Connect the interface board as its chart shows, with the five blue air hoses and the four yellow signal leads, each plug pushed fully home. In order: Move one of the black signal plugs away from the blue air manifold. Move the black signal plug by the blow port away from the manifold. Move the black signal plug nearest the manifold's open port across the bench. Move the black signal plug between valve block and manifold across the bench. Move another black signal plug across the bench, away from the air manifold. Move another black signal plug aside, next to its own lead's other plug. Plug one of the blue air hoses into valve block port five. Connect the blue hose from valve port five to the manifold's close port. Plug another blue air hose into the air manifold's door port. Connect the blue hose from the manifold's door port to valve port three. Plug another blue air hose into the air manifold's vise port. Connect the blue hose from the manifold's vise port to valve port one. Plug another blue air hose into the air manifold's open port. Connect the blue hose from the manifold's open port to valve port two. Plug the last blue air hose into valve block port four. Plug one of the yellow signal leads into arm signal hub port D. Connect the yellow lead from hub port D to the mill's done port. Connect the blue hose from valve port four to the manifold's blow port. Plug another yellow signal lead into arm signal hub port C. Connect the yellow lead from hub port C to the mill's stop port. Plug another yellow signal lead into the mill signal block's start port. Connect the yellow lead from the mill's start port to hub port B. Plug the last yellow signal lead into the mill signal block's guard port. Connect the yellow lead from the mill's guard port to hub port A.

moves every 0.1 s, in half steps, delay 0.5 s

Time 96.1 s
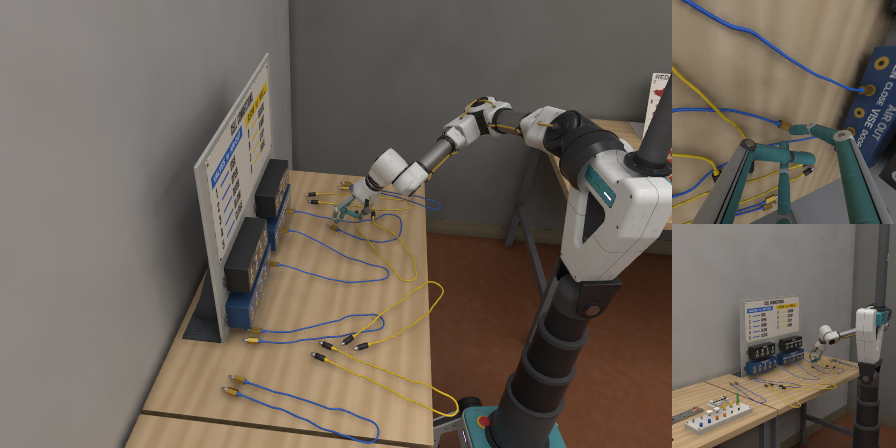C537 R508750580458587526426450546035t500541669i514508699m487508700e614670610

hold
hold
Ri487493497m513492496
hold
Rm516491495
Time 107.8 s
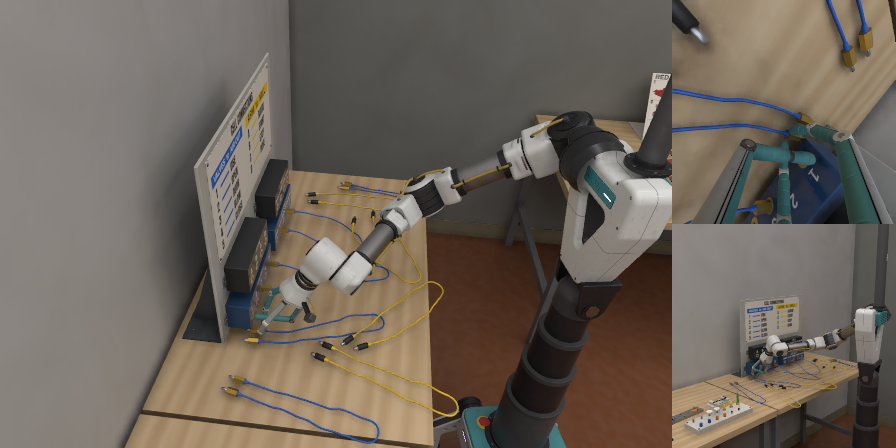C537 R459757473450587503414450505035t500541669i513508700m486508699e561693536

hold
Ri484491495
Ri480489492m514494496
Ri477489489m521492492
Ri476490489m524493491
Ri475492488m527495488
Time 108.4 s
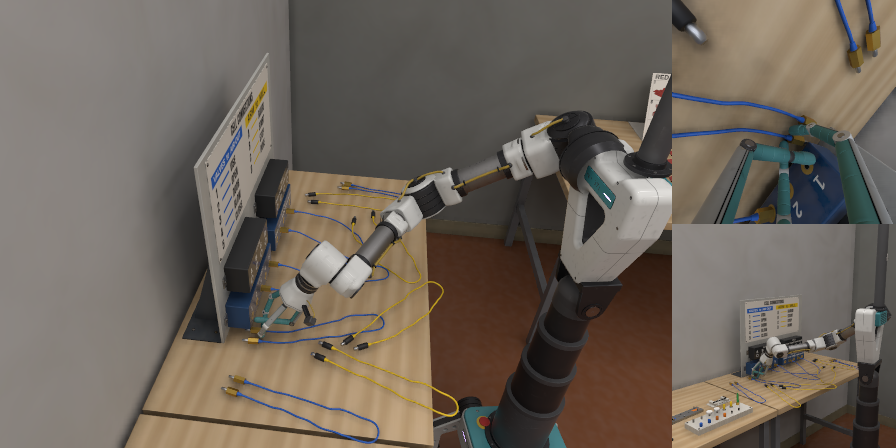C537 R459759473450586502414450505031t500541669i511507699m489506699e561693535

Ri473495488m529498488
Ri472497488m530501488
hold
hold
hold
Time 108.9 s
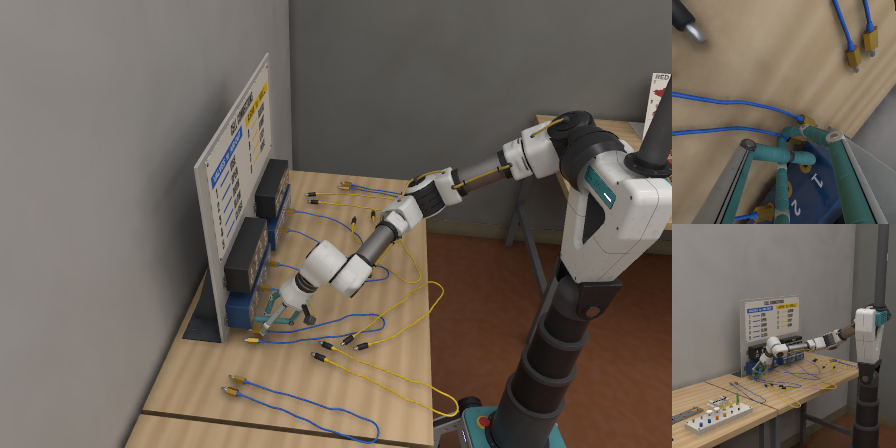C537 R459758473450586502414449505024t500541669i506500698m492500698e561693535

R527492497
R548478494
R557442496
R549404503e496482541
R542378520e489466551
R538368536
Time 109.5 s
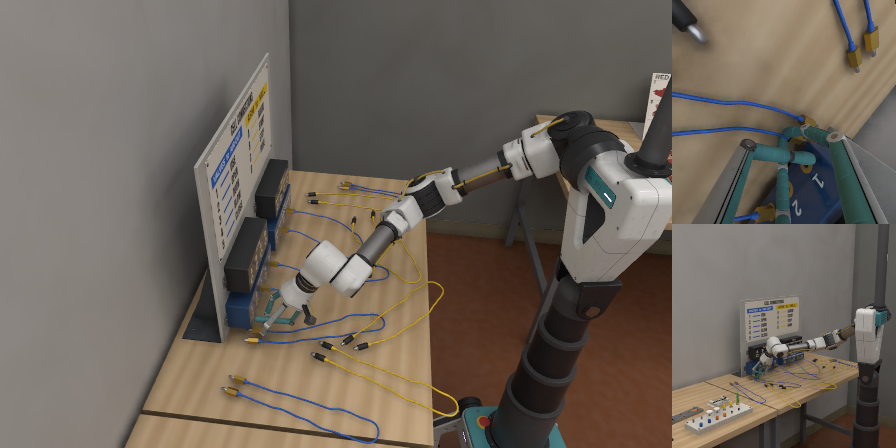C537 R459758473450586502414450505023t500541669i506501698m493501698e561693535

R541366550501498498500
R542372559
R541386575
R537406594501498498500
R531438617501498498500e533470606
